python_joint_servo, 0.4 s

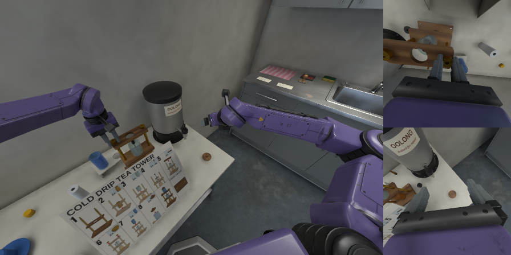R joints 104 68 87 127 38 87 38, 536 -228 335, 67 0 -74, 1 -100 0, 94. L joints 129 34 47 86 96 91 -145, 562 217 299, 0 0 -100, -45 89 0, 23. Torso joints 772. Base. Camera 130 -20 731, 69 -18 -70, -25 -97 0
right.servo_j([1.814, 1.181, 1.513, 2.220, 0.655, 1.527, 0.661])
right.gripper.move(0.094)
left.servo_j([2.245, 0.589, 0.829, 1.493, 1.683, 1.595, -2.525])
left.gripper.move(0.023)
torso.move(0.772)
base.move(0.000, 0.000, 0.000)

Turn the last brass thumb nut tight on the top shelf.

right.servo_j([1.814, 1.183, 1.513, 2.220, 0.656, 1.526, 0.660])
left.servo_j([2.244, 0.588, 0.830, 1.494, 1.682, 1.595, -2.553])
left.gripper.move(0.000)
